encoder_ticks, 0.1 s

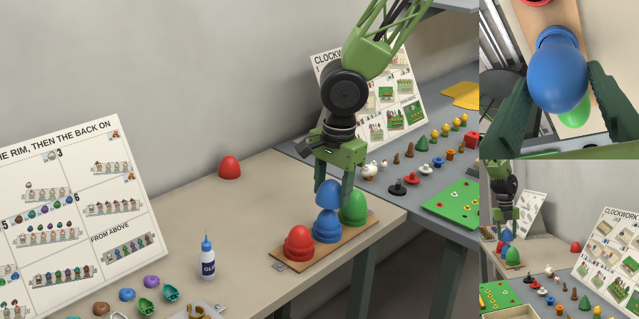R joints -7 27 126 0 27 -48, 663 69 100, 0 0 -100, 81 -58 0, 57. Torso joints 555. Base. Camera 636 1064 699, 19 -86 -47, -97 -22 1
1973,2354,3478,2049,2358,1502,57,555,0,0,2048

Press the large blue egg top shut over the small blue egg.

1972,2357,3479,2049,2355,1488,47,555,0,0,2048
